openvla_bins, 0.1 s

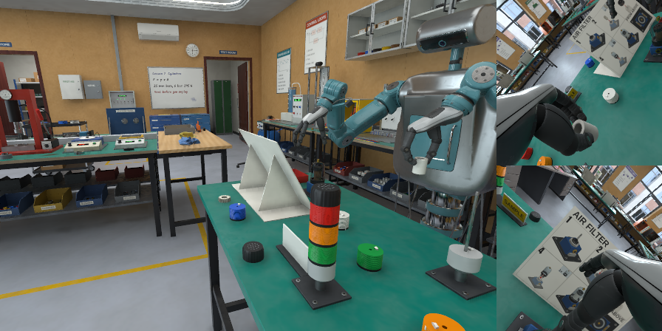R 241 -88 1013, 2 97 24, -95 9 -29, 96, tips 15 -12 123, 21 106 124, 4 106 125. L 452 -16 698, 2 97 24, 100 -1 -4, 22, tips 15 -29 124, 21 -64 124, 5 -67 125. Base. Camera 398, -2 -97 -25

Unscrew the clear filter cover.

129 129 128 128 128 128 255 128 128 128 128 128 128 128 128 128 128 129 128 128 128 128 19 128 128 128 128 128 128 128 128 128 128 128 128
